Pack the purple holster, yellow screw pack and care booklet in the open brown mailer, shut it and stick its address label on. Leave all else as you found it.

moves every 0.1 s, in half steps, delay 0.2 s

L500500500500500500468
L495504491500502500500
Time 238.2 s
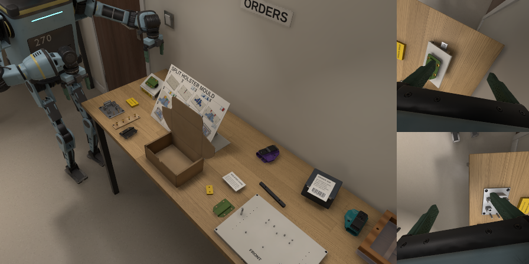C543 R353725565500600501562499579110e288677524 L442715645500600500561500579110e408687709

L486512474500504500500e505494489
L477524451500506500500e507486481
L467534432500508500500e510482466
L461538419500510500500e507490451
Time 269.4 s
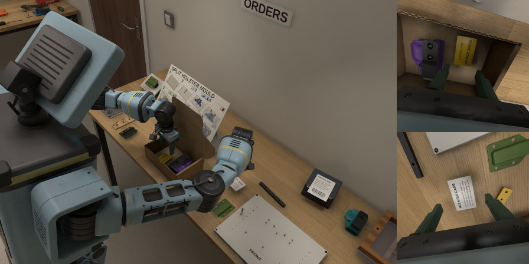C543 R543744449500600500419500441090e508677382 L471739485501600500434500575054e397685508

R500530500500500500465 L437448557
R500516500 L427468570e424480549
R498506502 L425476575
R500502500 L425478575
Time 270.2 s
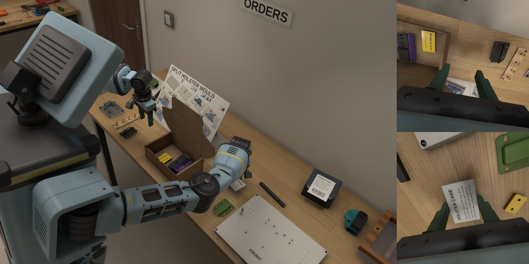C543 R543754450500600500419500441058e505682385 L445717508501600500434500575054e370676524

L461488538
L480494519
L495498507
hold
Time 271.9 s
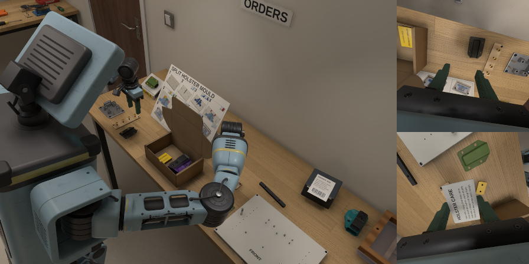C543 R529728441501600500408501460058e513672367 L432713521500600500434500575054e356673527

R395492498498554502500
R399496528498556502500
R409498557500552502500e489508566
R424500577500548502500 Le500492502
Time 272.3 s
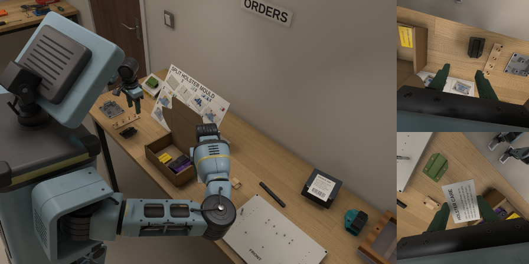C543 R507725437501600500400501498058e514675359 L432713521500600500434500575054e356673527

R433500586500546502500
R435500590500544500500
R436500591502544500500
R438500591502544500500
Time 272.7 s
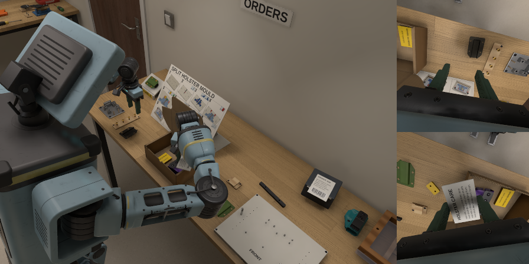C543 R491725454500600500406500534058e510677377 L432713521500600500434500575054e356672528

R437500589500542500500
R439504587502540500500
R450526577502536500500e443502568
R466554561502528500500
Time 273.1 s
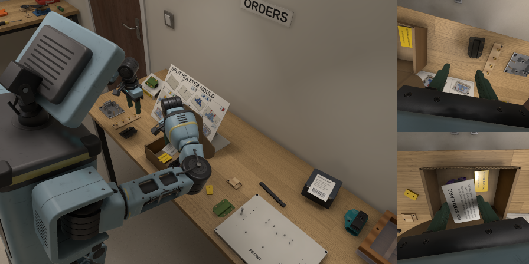C543 R476725474500600499422500562058e499678398 L432713521500600500434500575054e356672528

R487576538502514500500
R502588516502504500500
R506584503
R504570499
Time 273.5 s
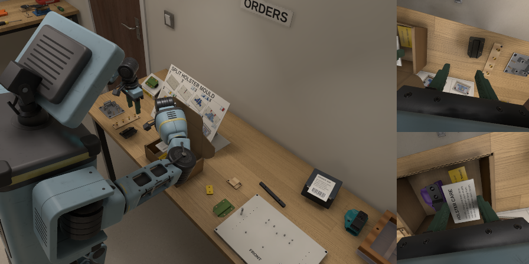C543 R470738486500600500434500575058e487681410 L431713521500600500434500575054e356672528

R502550502
R500534502500500500500
R500520500
R500508498500500500508
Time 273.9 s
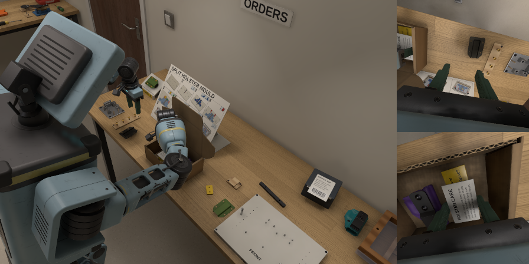C543 R471751486500600500434500575058e484688410 L432713521500600500434500575054e356672528

hold
R500502500
hold
R500500500
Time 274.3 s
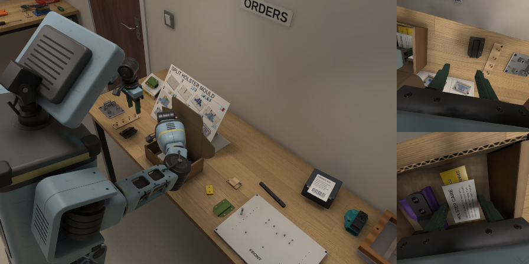C543 R471753486500600500434500575066e483690410 L432713521500600500434500575054e356672528

hold
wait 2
R500476500 L514496502499518490482
R500450500e516472500 L529492506499538480500
R498426498 L540490509498556472500
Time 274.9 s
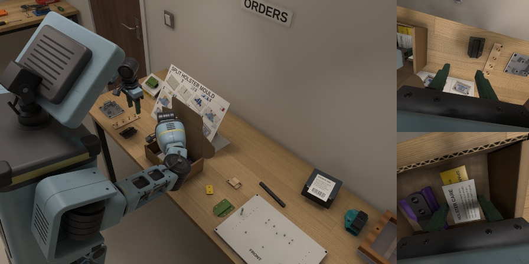C543 R471753486500600500434500575066e483690410 L432713521500600500434500575054e356672528

R495412493500498500471 L547488508497570464500
R498402484502494500500 L551486507497576460500
R502398473506488499500 L552484509499576460500
R526412456514472500500 L551484507499576462500
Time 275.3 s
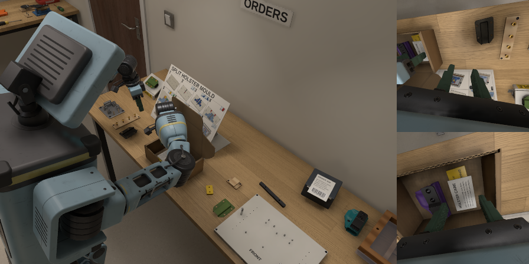C543 R470738485500600500433500575063e487683409 L440711522520598494470512595036e353673528

R548430441520456499500e575476413 L551482503499576460500
R559440431524448499500 L551482501499576460500
R559442431526446500500 L545482504499574462500
R559444429526446500500 L537486503498564468500
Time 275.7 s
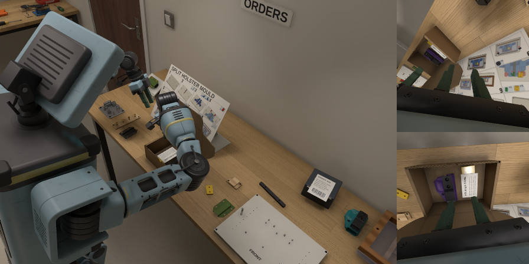C543 R476719476500599511420494559037e500676397 L451708524540588475531513594036e355677527

R561444429526446498500 L527490502499548476500
R564446433528444498500 L514494500500526486500
R568454438530440498500 L504498499501508494500
R574470452530438498500
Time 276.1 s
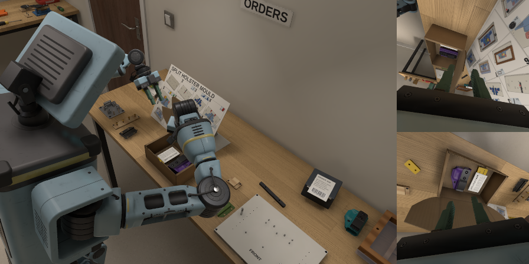C543 R489705461492595530403486519037e512674372 L459704525543577453572502569036e365679525

R580484467530440498500
R585502484528442498500
R587518500528442496500
R580526509526448496500
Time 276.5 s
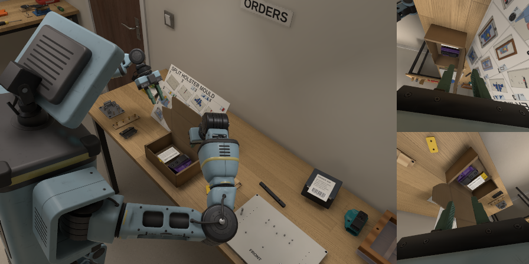C543 R506698450476586545405488472037e514675352 L460704525543576452575500566036e366679525

R562526514520462497500
R540520511512476498500
R517510506506488497500
hold
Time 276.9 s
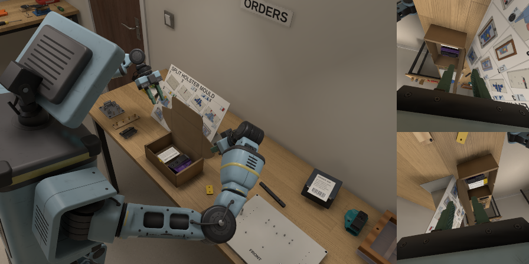C543 R523703451459577548422498438037e513679356 L460704525543577452575500566036e366679525

hold
hold
R493514509500500500497 L507514493500500500497
R484526516e497508505 L514526486
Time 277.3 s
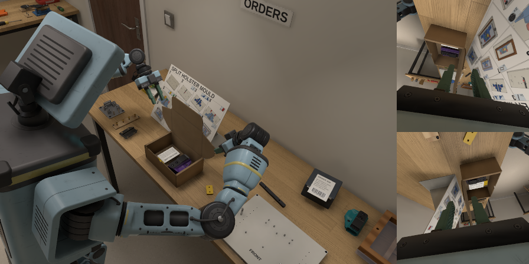C543 R525704451457576548425500433037e513679359 L460704525543577452575500566036e366679525

R477538521500500500497e495512507 L521536479500500500497
R477540525e493516509 L523538479
R477538523500500500497 L521538479500500500497
R482532519 L518532483
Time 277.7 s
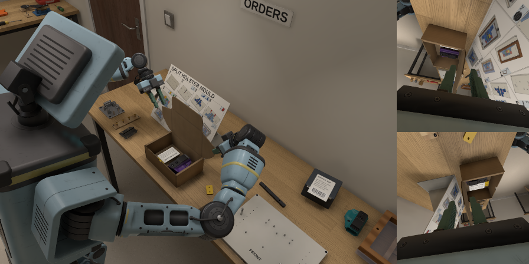C543 R522709454457577548425500434031e512681360 L463709522543577452575500566030e367681524

R489518512500500500497 L511516490500500500497
R495510505 L505510493
R496504503500500500497 L501506496500500500497
R496504503500502500500 L500504498500498500500e494496503
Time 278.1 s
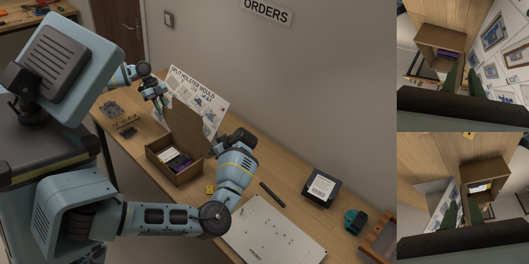C543 R518716458457577548425500433024e511684362 L466715518543577452575500566024e370685522

R494502499500512500497 L497500496500488500497
R491500493500524500500 L493498493500476500500
R486500490500536500497 L488502487500464500497
R482500488500546500500 L488500484502454500500
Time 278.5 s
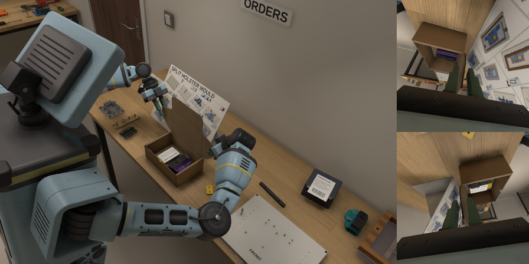C543 R517717459459577550423500436019e511685361 L467716518545577454572500569018e368684522

R478500489500550500497 L487500480500450500497
R479500491502550500500 L489500479500450500500
R477500495502550502497 L491500479500450500497
R475502497500552502500 L495500476498448500500
